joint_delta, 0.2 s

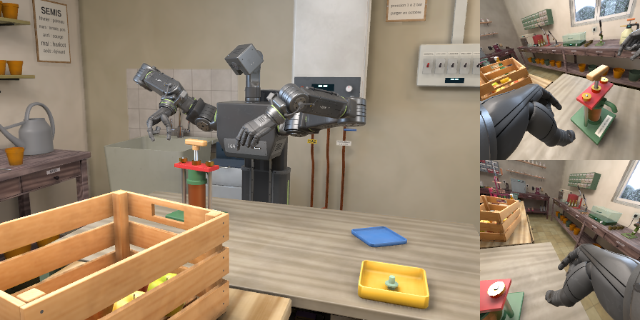R joints 141 43 -125 121 74 -62 126, 528 -130 1095, 29 41 -87, 82 -57 1, 27, tips 12 12 104, 13 67 105, 6 37 62, -8 34 55, -18 33 50. L joints 112 57 -99 88 126 -60 8, 553 202 1095, -23 -44 -87, -89 46 0, 27, tips 13 -12 104, 12 -67 105, 5 -36 62, -8 -34 55, -18 -33 50. Torso joints 660. Base. Camera 1689 730 1302, -88 -43 -20, -43 90 1

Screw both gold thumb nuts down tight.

done
